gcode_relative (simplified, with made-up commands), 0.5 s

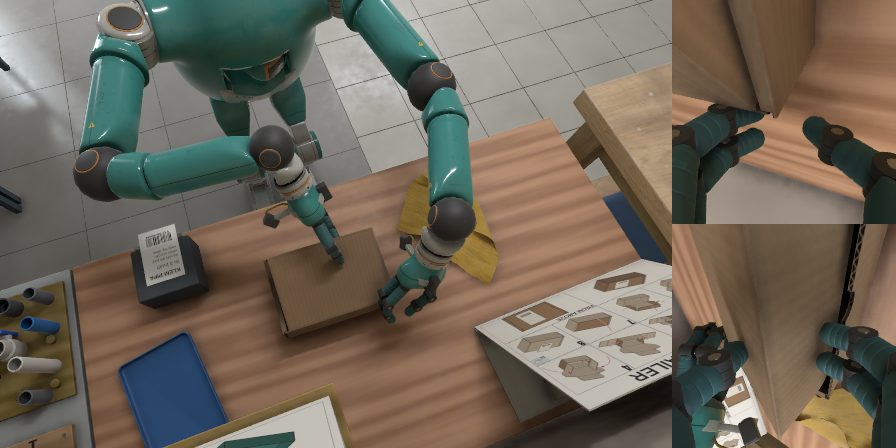R 629 21 903, 56 25 -79, -82 3 -57, 48, tips 0 -34 146, 12 33 147, -12 31 146. L 782 105 855, 37 -39 -84, 19 92 -34, 26, tips 0 22 146, 12 -21 146, -12 -21 147. Base. Camera 854 -64 1646, -33 13 -93, 34 94 1

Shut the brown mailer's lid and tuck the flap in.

T1 G91 G1 X-12.9 Y0.7 Z-11.0 A0.6 B19.3 C0.0 S42.2
T1 M100 (index) 0.0 1.3 -0.4
